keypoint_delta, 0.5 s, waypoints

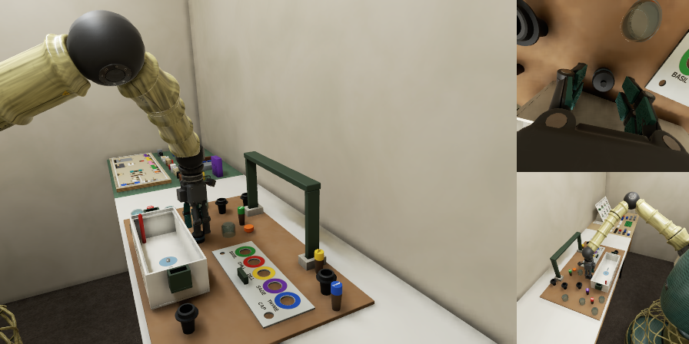R -213 476 981, 0 100 -2, 54 -2 -84, 62. Base. Camera 538, -1 30 95, 100 5 0

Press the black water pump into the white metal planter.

R499527500501499499501499499
